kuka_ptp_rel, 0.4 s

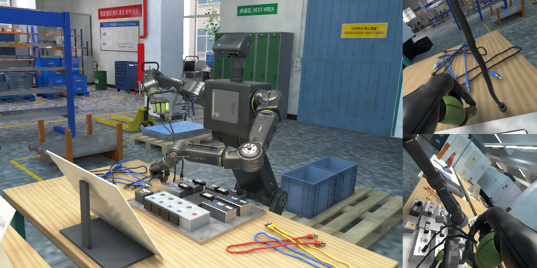R joints -47 104 53 135 124 -27 -26, 351 -123 297, 15 39 -91, 35 84 42, 0, tips 18 36 106, 19 53 108, 6 45 63, -10 43 56, -22 41 51. L joints 56 21 -77 91 82 -50 -15, 393 -86 40, -22 -16 -96, -22 97 -11, 0, tips 15 -41 124, 17 -52 126, 6 -43 71, -10 -40 63, -21 -39 57. Torso joints 453. Base. Camera 1358 1113 612, -69 -69 -23, -71 70 3

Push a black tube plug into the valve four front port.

L: PTP_REL {A1 5.45, A2 1.74, A3 4.38, A4 0.41, A5 5.83, A6 -6.23, A7 -0.55}
L: GRIP(17.1)
L: SET_thumb({thumb_x -1.0, thumb_y 18.7, thumb_z 0.9})
L: SET_index({index_x -2.9, index_y -18.5, index_z 0.7})
L: SET_middle({middle_x -0.2, middle_y 0.0, middle_z 1.4})
L: SET_ring({ring_x 0.1, ring_y 0.1, ring_z 1.3})
L: SET_little({little_x -0.2, little_y 0.1, little_z 1.9})
